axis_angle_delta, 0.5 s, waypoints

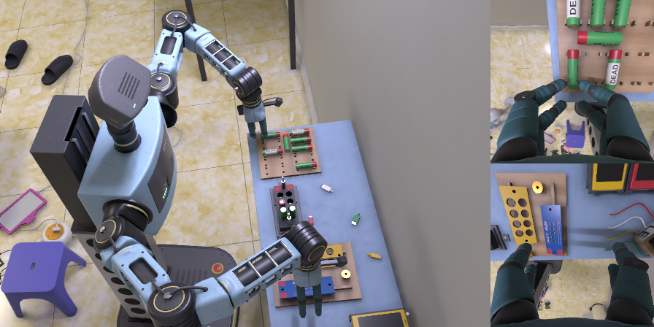R 502 -247 154, 0 0 -100, 19 -98 0, 112, tips 19 -66 131, 19 66 131, -19 66 131, -19 -66 131. L 324 328 51, 9 1 -100, 18 -98 0, 18, tips 18 17 131, 19 -17 131, -19 -16 131, -19 17 131. Base. Camera 531 -814 1411, -14 59 -80, 99 11 -9

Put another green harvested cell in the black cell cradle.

right position: 0.0 0.0 0.0; thumb: 0.0 0.0 0.0; index: 0.0 0.0 0.0; middle: 0.0 0.0 0.0; ring: 0.0 0.0 0.0
left position: -0.1 -0.2 -3.2; rotation: 0.03 0.75 0.66 0.7; gripper: 1.8; thumb: 0.0 0.1 0.0; index: 0.0 0.0 0.0; middle: 0.0 0.1 0.0; ring: 0.0 0.0 0.0
base: 0.0 0.0 0.0
